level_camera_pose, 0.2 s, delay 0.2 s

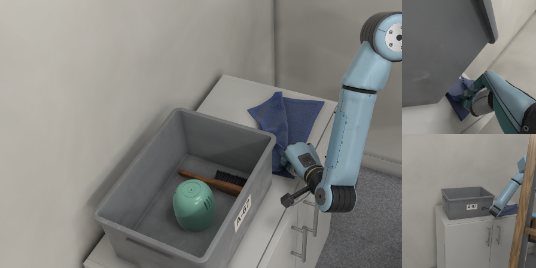R 114 1064 918, -21 79 58, -27 -61 74, 0, tips 15 35 124, 25 45 124, 6 48 126, -10 43 56, -22 42 51. Camera 1099, -8 71 70, 99 11 0
R529766479479579558473439574000t500500500i500500500m500500500r500500500l500500500

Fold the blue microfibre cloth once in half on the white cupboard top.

R529765479479579558473439574038t500484500i500527502m500526499r500497509l501498506
